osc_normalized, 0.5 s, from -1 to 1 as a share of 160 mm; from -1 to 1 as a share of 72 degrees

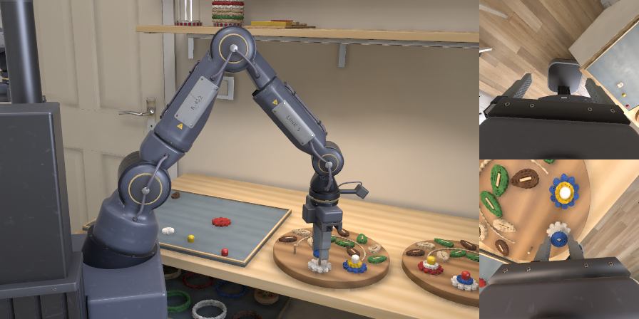R -4 -598 68, 0 0 -100, -100 1 0, 33. L 431 111 291, 0 0 -100, 0 -100 0, 110. Base. Camera -940 -178 582, 93 -22 -28, -23 -97 2

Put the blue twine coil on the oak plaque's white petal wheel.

[0.005, -0.006, -0.032, 0.000, 0.000, 0.000, 0.54, 0.000, 0.000, 0.000, 0.000, 0.000, 0.000, -1.00, 0.000, 0.000, 0.000]
